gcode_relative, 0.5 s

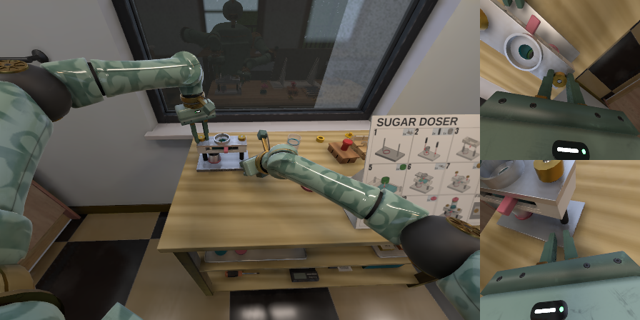R 622 175 32, 44 64 -62, 81 -58 -2, 14. L 597 331 122, 0 -2 -100, -77 64 -2, 25. Base. Camera 207 31 438, 69 28 -66, 37 -93 0

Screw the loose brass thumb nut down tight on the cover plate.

T2 G91 G1 X0.0 Y0.8 Z-0.2 A1.4 B-0.5 C-58.6 S0.0
